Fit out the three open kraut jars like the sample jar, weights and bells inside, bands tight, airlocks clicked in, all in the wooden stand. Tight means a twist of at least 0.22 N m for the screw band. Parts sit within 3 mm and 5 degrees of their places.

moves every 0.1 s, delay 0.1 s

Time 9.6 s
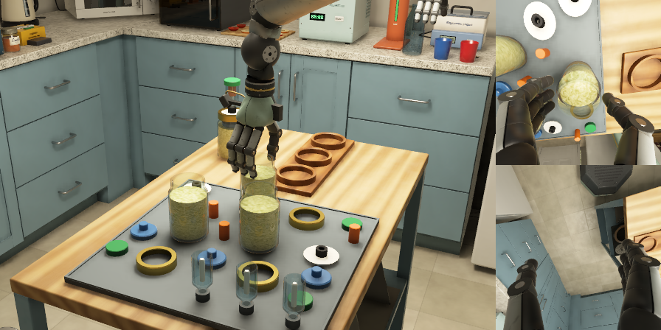C524 R635574685501600500440500420126t500425645i523574647m500574647r477574647e707479677 L505627536500600500563500578075t500548645i523455647m500455647r477455647e551519489

Lt500497500i500505500m500505500r500505500
Lt500497500i500505500m500505500r500505500
Lt500496500i500505500m500505500r500505500
Lt500496500i500505500m500500499r500505500
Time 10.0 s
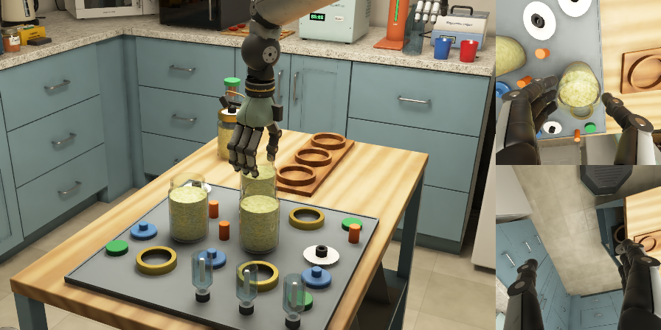C524 R635574686501600500440500420126t500425645i523574647m500574647r477574647e707479677 L505627536500600500563500578067t500545645i523461647m500460647r477461647e551519489

Lt500495500i500505500m500499500r500505500
L502499500t500495500i500505500r500505500
Lt500501500i500505500r500505500
Lt500501500i500505500r500505500
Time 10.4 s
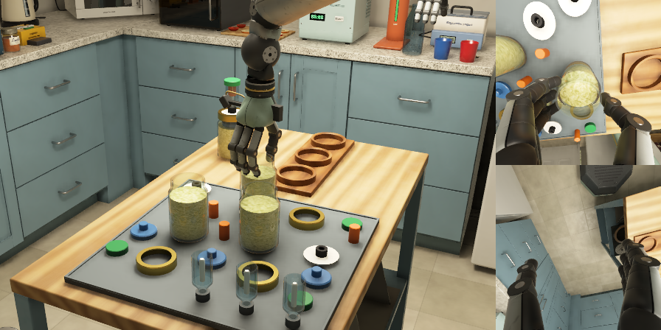C524 R635574685501600500440500420126t500425645i523574647m500574647r477574647e707479677 L505627536500600500563500578064t500542645i523466647m500459647r477466647e551519489

Lt500495499i500502499m500502499r500502499
Lt500484497i500506498m500507499r500506498
Lt500475495i500510498m500512499r500510498
Lt500474495i500512498m500512499r500512498
L501497500t500474494i500514497m500513498r500514497
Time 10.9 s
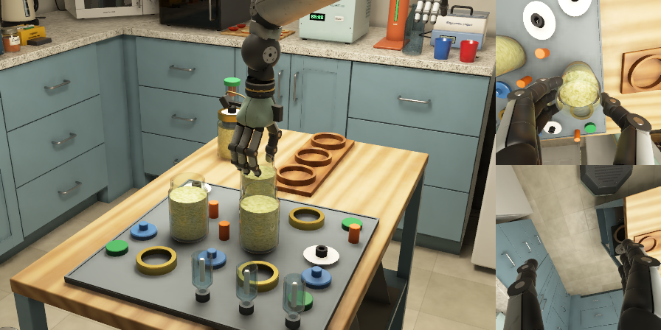C524 R635574685501600500440500420126t500425645i523574647m500574647r477574647e707479677 L505627536500600500563500578061t500540645i523468646m500461646r477468646e551519489

L501492500m500514498
L502486502t500476494
L507481510
L512479520501499500500
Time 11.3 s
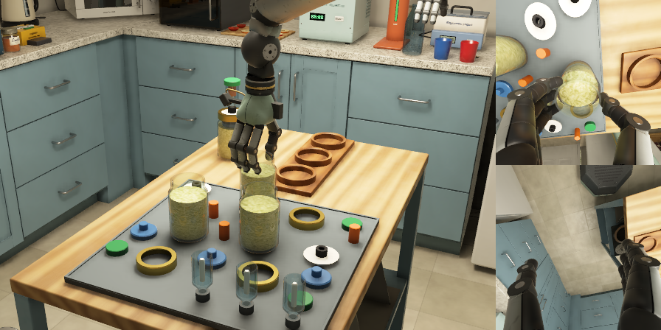C524 R635574685501600500440500420126t500425645i523574647m500574647r477574647e707479677 L505625536500600499563500578060t500539645i523468647m500461647r477468647e552518488

L518478532
L522481541500499500500
L525486546499499500500
L526490548500498500500
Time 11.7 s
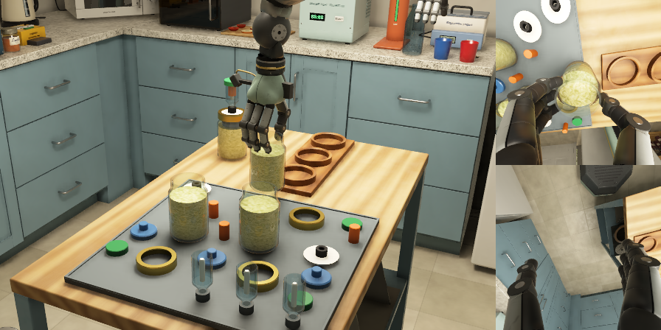C524 R635574685501600500440500420126t500425645i523574647m500574647r477574647e707479677 L512618548500600500562500579060t500539645i523468647m500461647r477468647e551515493

L527493548e496497538
L527495547500499500500e498495539
L527496547500499500500
L527496548
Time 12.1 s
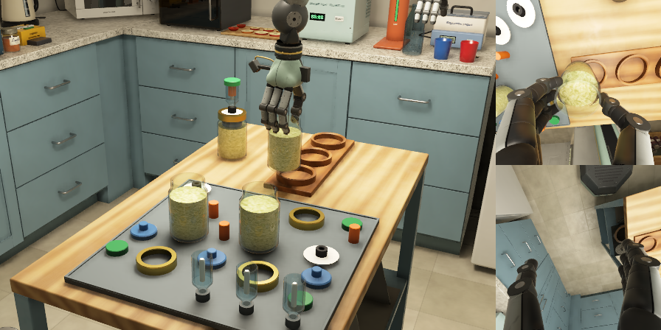C524 R635575686501600500440500420126t500425645i523574647m500574647r477574647e707480677 L522616569500600500560500580060t500539645i523468647m500461647r477468647e550513507

L527497547500498500500
L527498547
L527498547501499500500
L527497546501499500500
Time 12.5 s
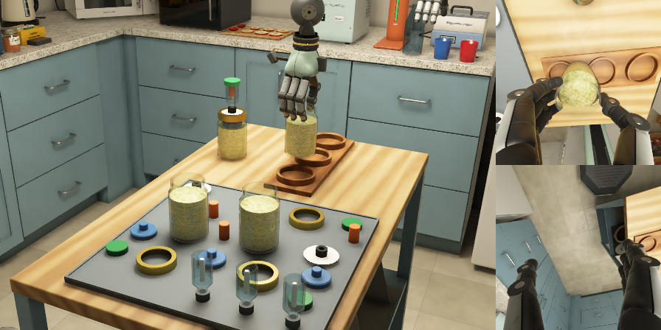C524 R635574686501600500440500420126t500425645i523574647m500574647r477574647e707480677 L532616588500600499558501581060t500539645i523468647m500461647r477468647e550514524

L527498546501498500500
L528499546
L527499546500499500500
L525499543500499500500
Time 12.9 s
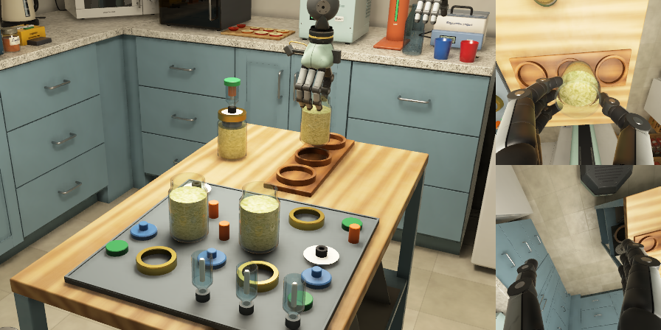C524 R635575686501600500440500420126t500425645i523574647m500574647r477574647e707480677 L545616611500600500557500582060t500539645i523468647m500461647r477468647e555516543

L523499537501499501500
L519501529501499501500
L511503516
L506504508
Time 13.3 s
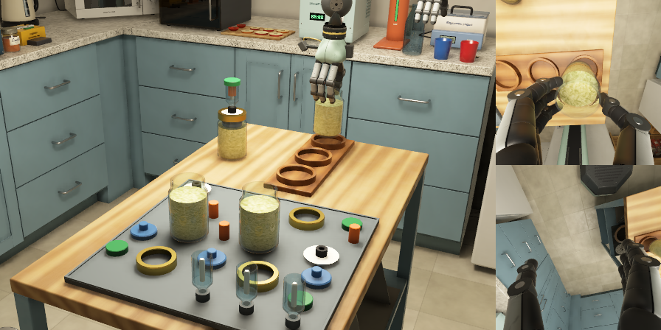C524 R636575686501600499440500420126t500425645i523574647m500574647r477574647e707480677 L555617628500600500555500583060t500539645i523468647m500461647r477468647e563519558

L502502501
hold
hold
hold
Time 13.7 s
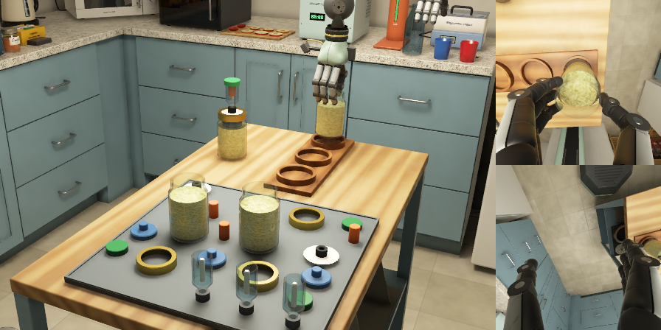C524 R635575686501600499440500420126t500425645i523574647m500574647r477574647e707480677 L556619631500600500555500583060t500539645i523468647m500461647r477468647e565520561

L501497498500499500500
hold
L500499498499500500500
L499501499
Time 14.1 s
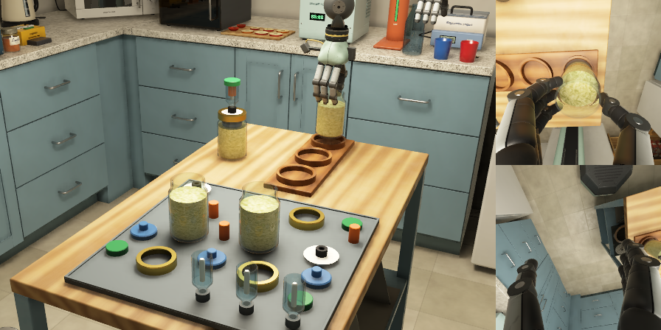C524 R635575686501600499440500420126t500425645i523574647m500574647r477574647e707480677 L557619631500600500554500584060t500539645i523468647m500461647r477468647e565520561

L500504499499500500500
L501508499499500500500
L501510498
L500508498
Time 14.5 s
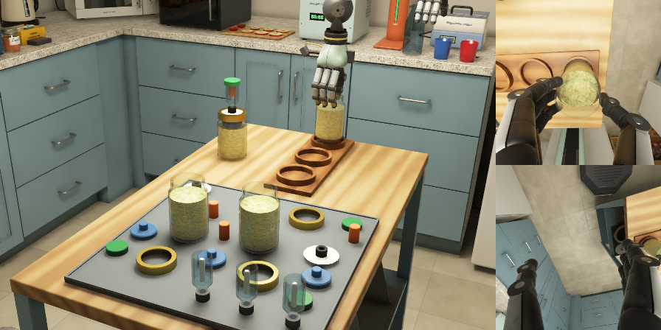C524 R635575686501600499440500420126t500425645i523574647m500574647r477574647e707480677 L556622631500600498555502584060t500539645i523468647m500461647r477468647e566522563

L500506498
L501503498
hold
hold
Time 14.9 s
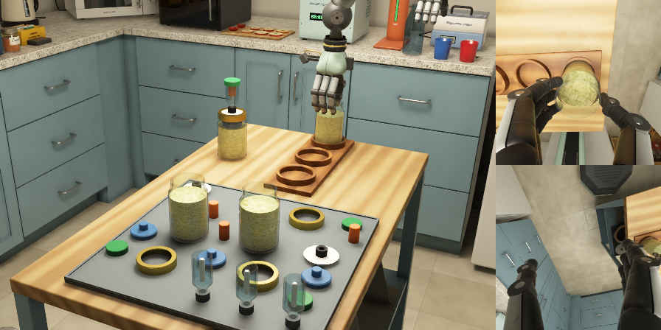C524 R635575686501600499440500420126t500425645i523574647m500574647r477574647e707480677 L556626631500600498555502584060t500539645i523468647m500461647r477468647e567524564

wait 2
L501500499t500479497i500510499m500512499r500509499
Lt500493502i500495502m500501502r500494502
Lt500514505i500465502m500486503r500464502
L500500498t500530502i500440489m500471500r500440488
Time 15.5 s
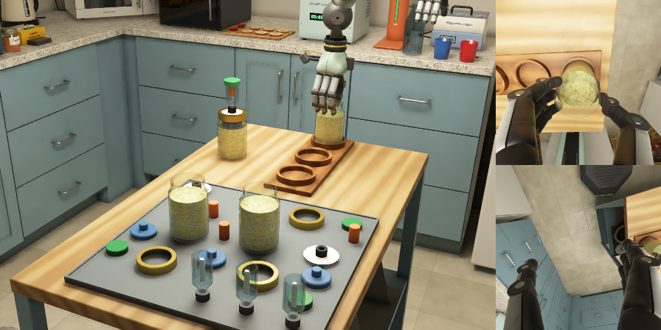C524 R636575686501600499440500420126t500425645i523574647m500574647r477574647e707480677 L556626631500600498555502584061t500538645i523466647m500459647r477466647e567525564

Lt500535498i500447485r500447485
Lt500526496i500472487m500483498r500470486
Lt500513497i500487491m500490498r500487491
Lt500507498i500489491r500490492
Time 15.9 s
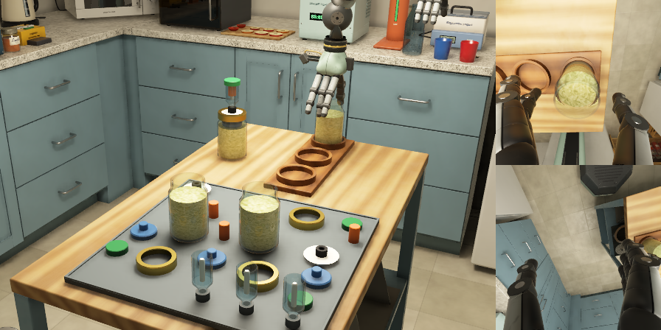C524 R635575686501600499440500420126t500425645i523574647m500574647r477574647e707480677 L556626631500600498555502584120t500569647i523408638m500431648r477407637e567525564

Lt500505498
L501496498t500499499m500504500
L500490498t500494500m500508500
L500483497t500490500m500510500
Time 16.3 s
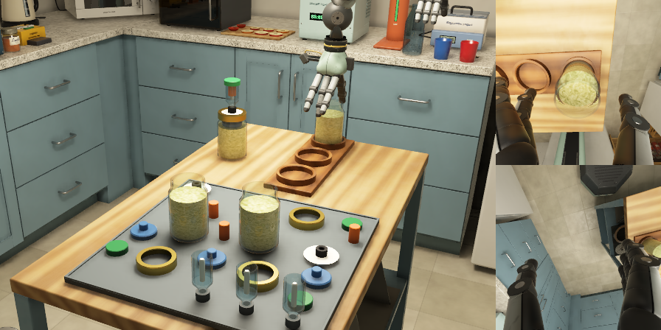C524 R636575686501600499440500420126t500425645i523574647m500574647r477574647e707480677 L556626631500600498555502584126t500575645i523398630m500427647r477397629e567524564

L500478495500498500500t500489499m500510499
L497477488500495500500t500491499m500510499
L492480478501492501500t500492500m500510500e487483478
L487484466501490502500t500494500m500510500e483481469
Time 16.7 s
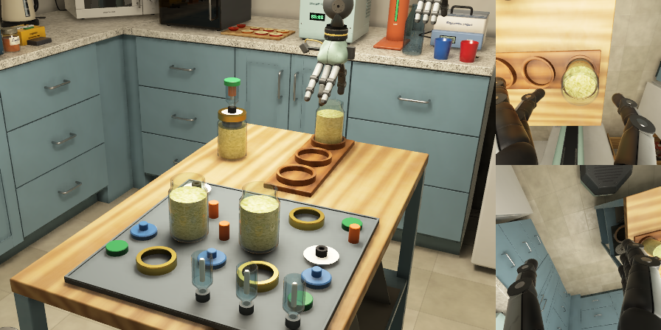C524 R636575686501600499440500420126t500425645i523574647m500574647r477574647e707480677 L556618629500600498552502586104t500563645i523397629m500441647r477397629e565519561

L483487457501488502500t500494500m500511500e481484461
L480489452501486501500t500493500m500511500e481489457
L479490450501485501500t500492500m500511500
L479492449500484502500t500491500m500512500
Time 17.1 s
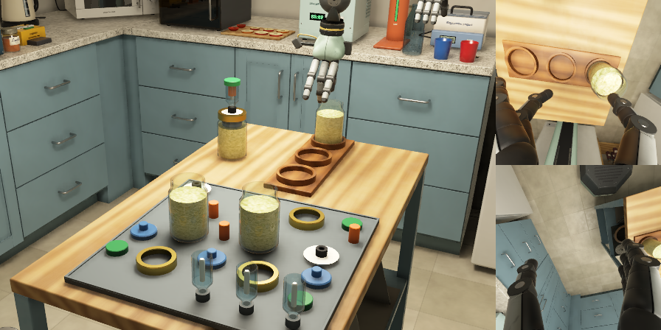C524 R635575686501600499440500420126t500425645i523574647m500574647r477574647e707479677 L548612612497600500536501593084t500556645i523397629m500454646r477397629e556512543

L480494450500485502500t500491500m500512500
L479494450500485502500t500491499m500512500
L478495449500485502500t500491499m500512500e496491459
L479496451500485502500t500492500m500505500e500487463
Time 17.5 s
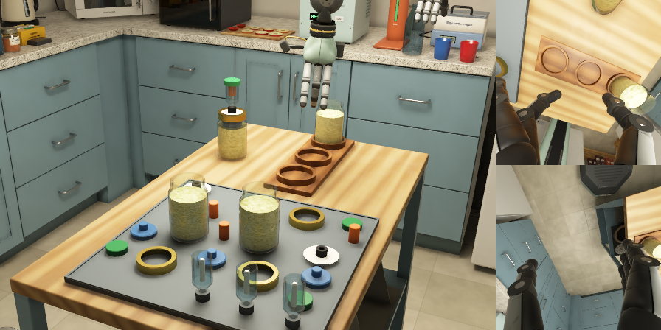C524 R635575686501600499440500420126t500425645i523574647m500574647r477574647e707479677 L539609591494600500513501599061t500546645i523397629m500468647r477397629e551511522

L479496452500485502500t500491500m500505500
L478497450500485502500t500490500m500503500
L478498451500485502500t500488500
L478499451499485502500t500492500m500501500
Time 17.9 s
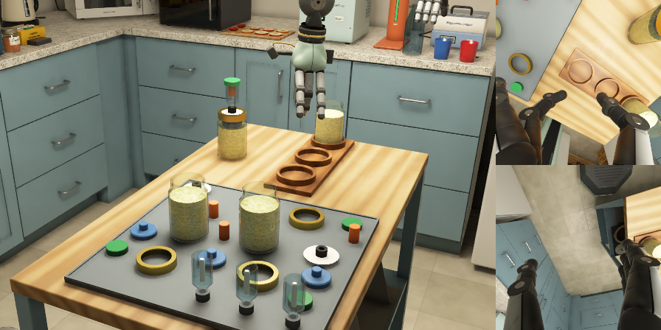C524 R635575686501600499440500420126t500425645i523574647m500574647r477574647e707480677 L529608570491600499490501600044t500537645i523397629m500475647r477397629e551508504

L477499451499484503500t500495499i500502502m500510498r500501501
L477499452499485503500t500499500i500500501m500501500r500501500
L478499453499485502500t500497500e507503472
L478499453499485502500t500495499i500501501m500504499r500501500e507503476
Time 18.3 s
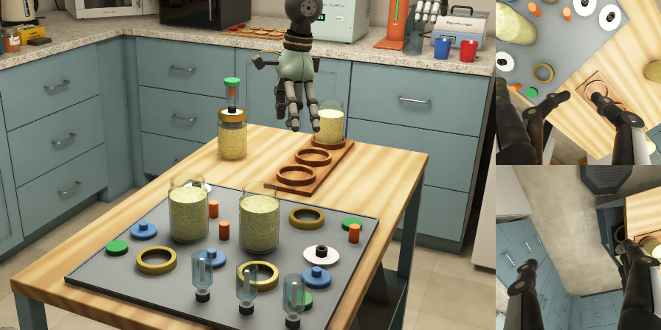C524 R635574686501600499440500420126t500425645i523574647m500574647r477574647e707480677 L519608549488599495467501595030t500529645i523398629m500481646r477398630e553511488

L477499453499485502500t500488497i500504503m500515494r500503503e507505477
L476500452499485502500t500498500i500499499m500497500r500499499e506506481
L476501453499485502500i500497497m500492502r500498499e505506485
L477504454499485502500i500497498e504508488
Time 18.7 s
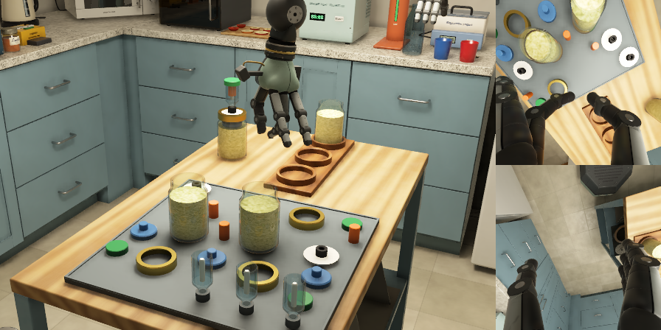C524 R635574685501600500440500420126t500425645i523574647m500574647r477574647e707479677 L508608528487599492447500585017t500522643i523402633m500487643r477400631e556513477

L477508454498485502500i500496496e502511492
L477513455498485502500i500497497e500512496
L477516457498485502500e498510501
L478521459498485502500e496509506
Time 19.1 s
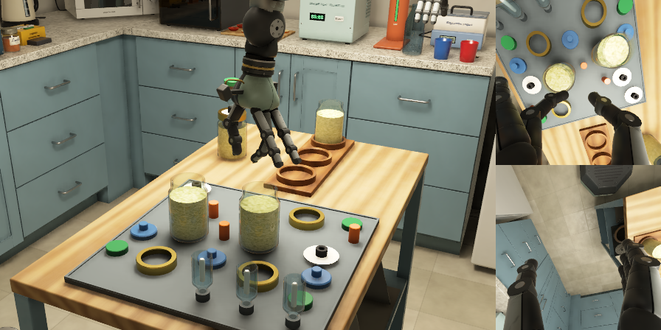C524 R635574685501600500440500420126t500425645i523574647m500574647r477574647e707479677 L497612508488598487429501570030t500525644i523398630m500477646r477397629e558517472

L478526461498485502500e493511512
L481530466499485502500e492517514
L483536470498485502500e490525519
L488537478498486502500
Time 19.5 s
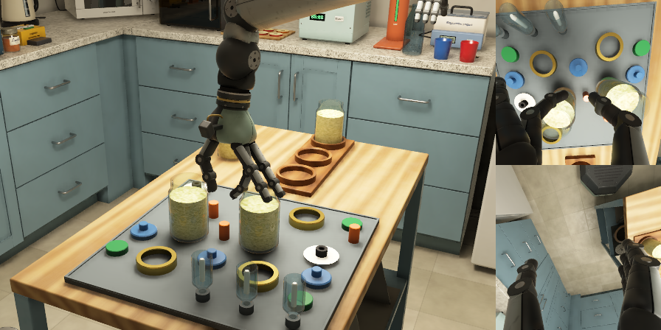C524 R635574685501600500440500420126t500425645i523574647m500574647r477574647e707480677 L487623490490598482415501552030t500525645i523397629m500477646r477397629e556522475

L493535486499488502500
L497529493499491501500
L500521498499495501500
L501512500
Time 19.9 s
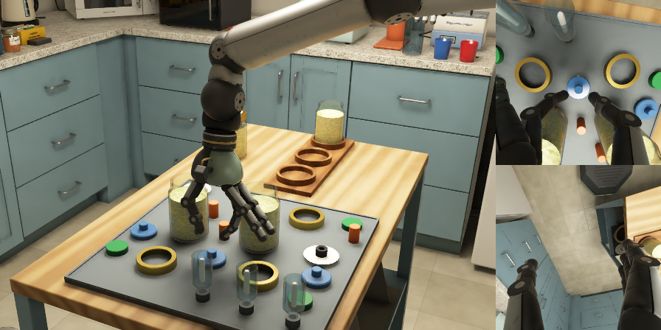C524 R635574685501600500440500420126t500425645i523574647m500574647r477574647e707480677 L483639483492597478407501536030t500525645i523397629m500477646r477397629e553533484

hold
L502499500500500500500
hold
hold
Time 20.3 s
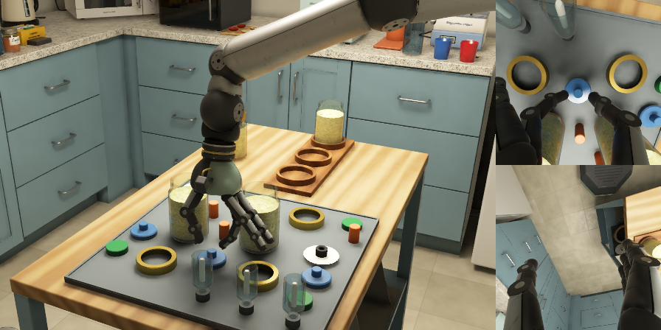C524 R635574685501600500440500420126t500425645i523574647m500574647r477574647e707480677 L483642483492597477406500534030t500525645i523397629m500477646r477397629e552535485

L502501501
L502503501
L502506500
L502508500t500499500m500501500
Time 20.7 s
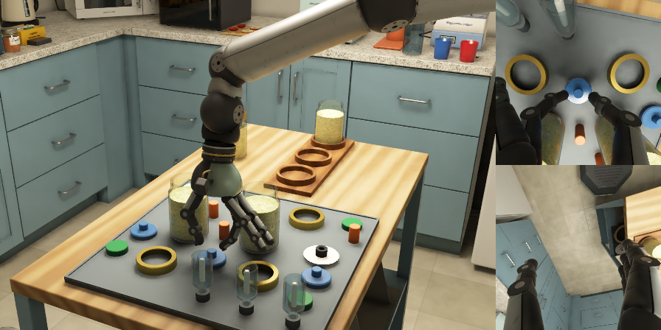C524 R635574685501600500440500420126t500425645i523574647m500574647r477574647e707480677 L483643483492597477406500534030t500525645i523397629m500477646r477397629e552536486

L502509500t500496500m500504500
L501507500
L502504500t500496500m500504500
Lt500496500m500504500
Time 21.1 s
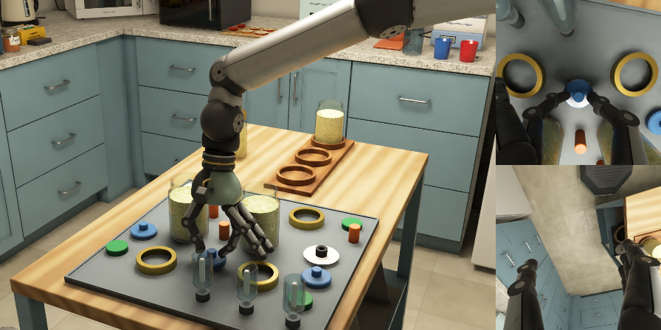C524 R635574685501600500440500420126t500425645i523574647m500574647r477574647e707480677 L483648483492597477406501534024t500522644i523397629m500480646r477397629e552538487

L502499500t500496500m500504500
Lt500496500m500504500
Lt500496500m500504500
L501499500499500500500t500499500m500504500
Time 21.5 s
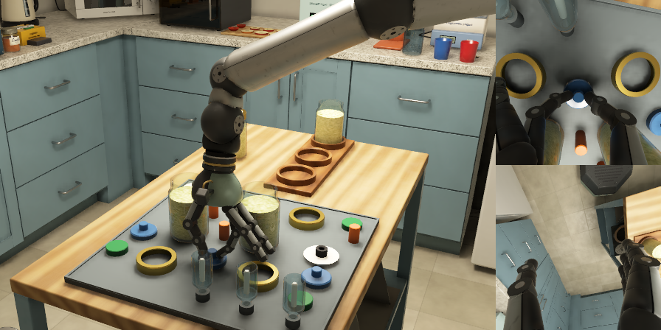C524 R635574685501600500440500420126t500425645i523574647m500574647r477574647e707480677 L483648483492597477406500534016t500518645i523397629m500484646r477397629e552538487

Lm500502499
Lt500496499i500504504m500507497r500503502
L502498500i500506505m500508497r500506505
L502493500t500495498i500506505r500506505
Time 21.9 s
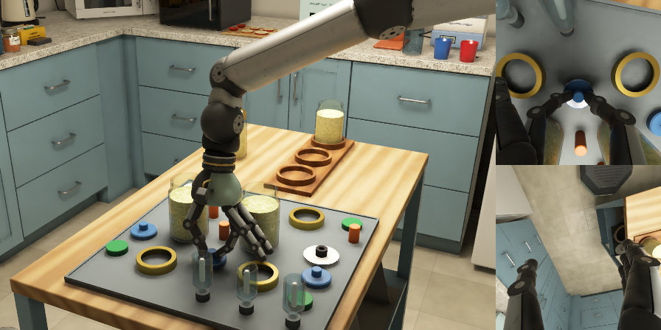C524 R635574685501600500440500420126t500425645i523574647m500574647r477574647e707480677 L483648483492597476406501534014t500517645i523399630m500485646r477399631e552539488

L502485500500502501500i500506505r500506505
L503475501500507500500t500495498i500506505r500506505
L504465503500512500500i500507505r500507505
L505456508500515500500i500503502r500505503
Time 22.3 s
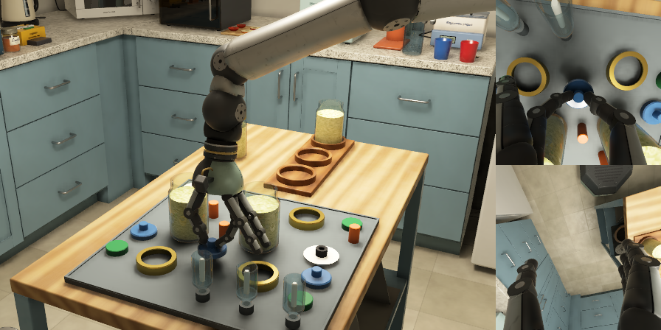C524 R635574685501600500440500420126t500425645i523574647m500574647r477574647e707480677 L483640483490597477409501541014t500517644i523406637m500486646r477406637e553534484

L507450514500518500500
L509450522500520500500i500503501r500503502
L512454528500520500500i500504502r500505503
L514461536500521499500i500505503
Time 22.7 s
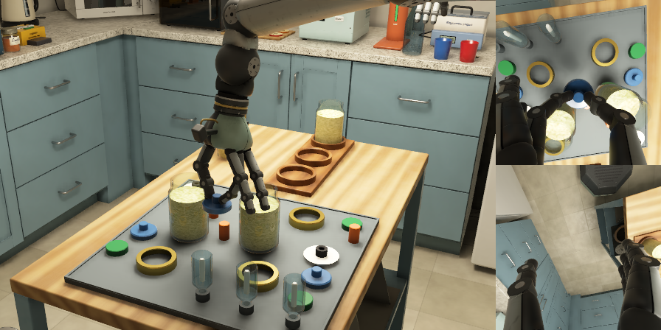C524 R635574685501600500440500420126t500425645i523574647m500574647r477574647e707480677 L486620491484597481424500564014t500517644i523411639m500486646r477411640e557523473

L516472541500519499500i500506503r500502501
L518483547500519500500r500502501
L520492550500520500500
L521497550500520500500
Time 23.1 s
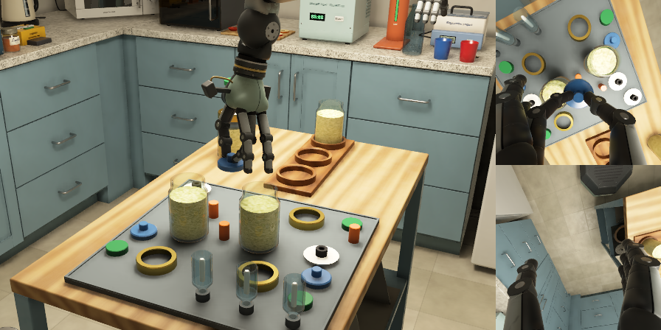C524 R635574685501600500440500420126t500425645i523574647m500574647r477574647e707480677 L492610510479597486446500584014t500517644i523417642m500486646r477415642e558519471

L523498552500521500500
L524499553500521500500e491493522
L523499551500520499500e491492524
L524499551501521499500e492494523
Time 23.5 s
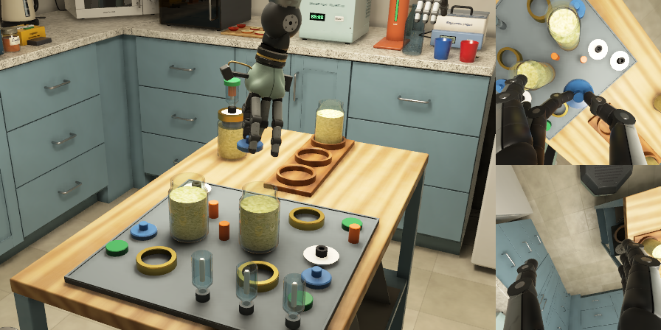C524 R635574685501600500440500420126t500425645i523574647m500574647r477574647e707480677 L502610533476597493475501597014t500517644i523418643m500486646r477416642e556517477

L525499551501521500500e492497525
L525498550500520500500e492496528
L525499550500520500500e493495529
L526499551501521500500e494495531
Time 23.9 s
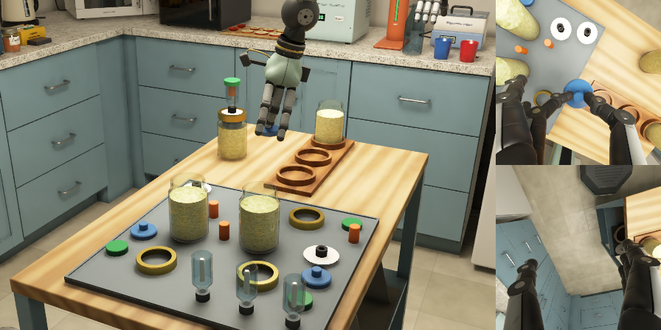C524 R635574686501600500440500420126t500425645i523574647m500574647r477574647e707479677 L512610555476597500505501600014t500517644i523418643m500486646r477416642e552514488

L527499550500521500500e494500532
L527499548500521500500
L528500548500521500500
L528500549501521500500
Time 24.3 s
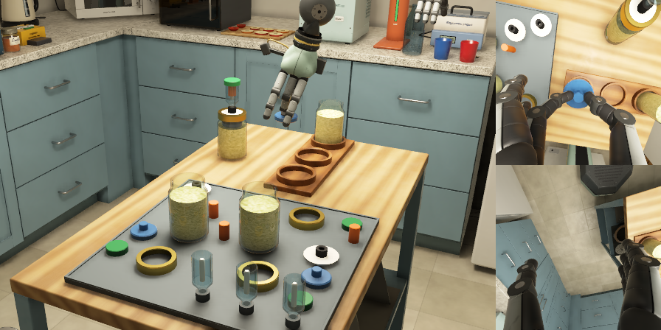C524 R635574686501600500440500420126t500425645i523574647m500574647r477574647e707479677 L522610574477597507533501594014t500517644i523418643m500486646r477416642e550513501

L529499549501521500500
L530500549500521499500
L529500547500520500500
L530501547501521500500e506498541
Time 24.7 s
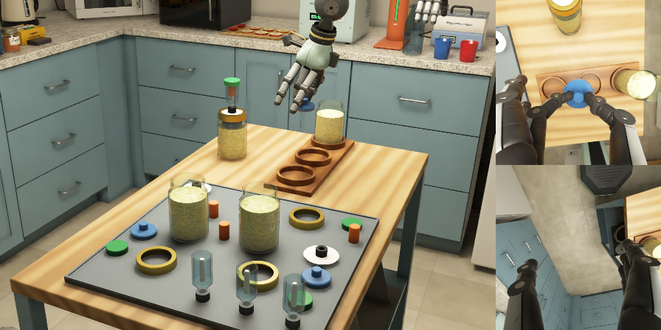C524 R635575686501600500440500420126t500425645i523574647m500574647r477574647e707479677 L536610599481597515563501577014t500517644i523418643m500486646r477416642e550513517

L531501547501521500500
L530501545501520500500
L529501542500519500500
L525502535500516500500
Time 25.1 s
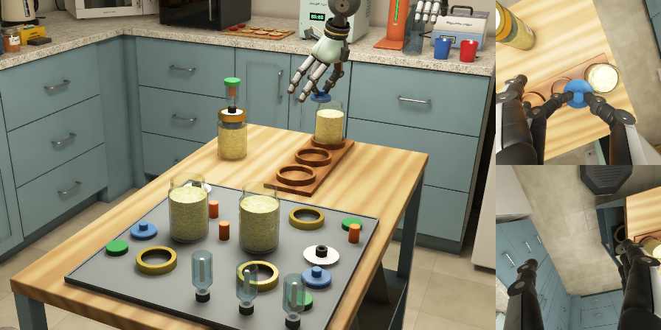C524 R635575686501600500440500420126t500425645i523574647m500574647r477574647e707479677 L549611619487597520584500554014t500517644i523418643m500486646r477416642e553513534

L520503527501512500500
L512505516501508500500
L506506506500505500500
L502504500
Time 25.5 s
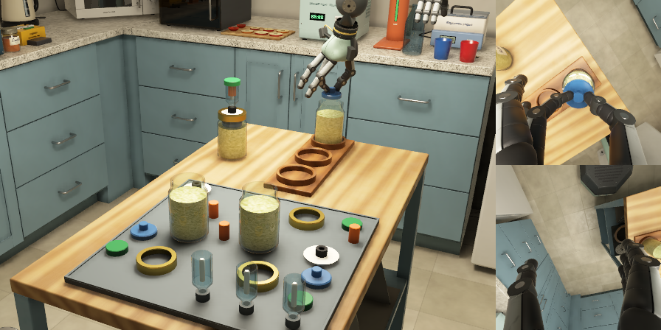C524 R636575686501600499440500420126t500425645i523574647m500574647r477574647e707479677 L556614630490597522592500540014t500517644i523418643m500486646r477416642e556514545

hold
hold
hold
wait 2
L500499497
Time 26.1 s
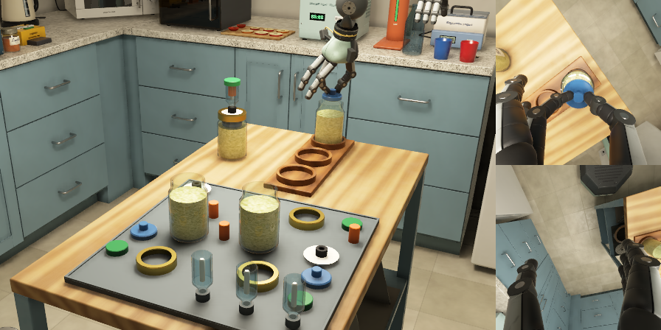C524 R636575686501600499440500420126t500425645i523574647m500574647r477574647e707479677 L557614630490597522592500539014t500517644i523418643m500486646r477416642e557515546

L499499497
hold
hold
hold
L501501500
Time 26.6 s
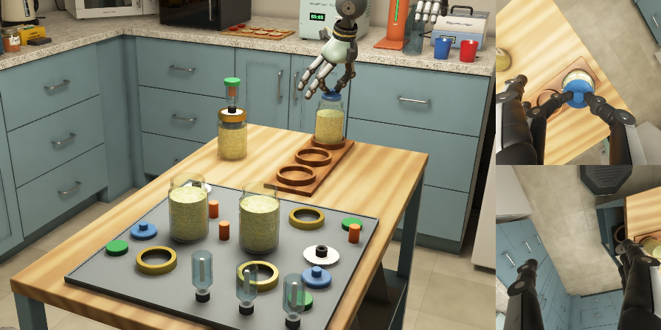C524 R635575686501600499440500420126t500425645i523574647m500574647r477574647e707479677 L556614630490597522592500539014t500517644i523418643m500486646r477416642e557515546

L501504501499500499500
L500507500
L500509499500500500500
L500510499
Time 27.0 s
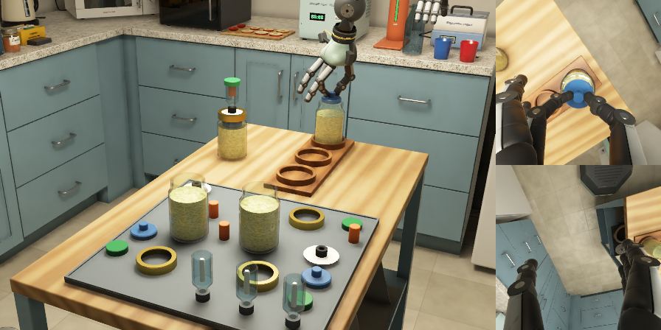C524 R636575686501600499440500420126t500425645i523574647m500574647r477574647e707479677 L556617631491597521592500539014t500517644i523418643m500486646r477416642e557516547

L501510498
L501508498
L500507498
L500505499
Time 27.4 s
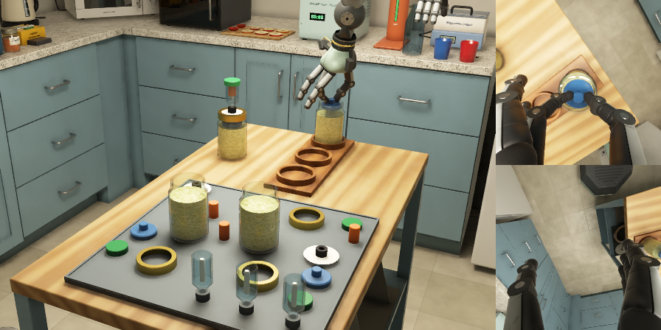C524 R635575686501600499440500420126t500425645i523574647m500574647r477574647e707479677 L557621631491597521592500539014t500517644i523418643m500486646r477416642e557519548

L500503499
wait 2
L501499498
hold
Lt500496499m500506498r500501500
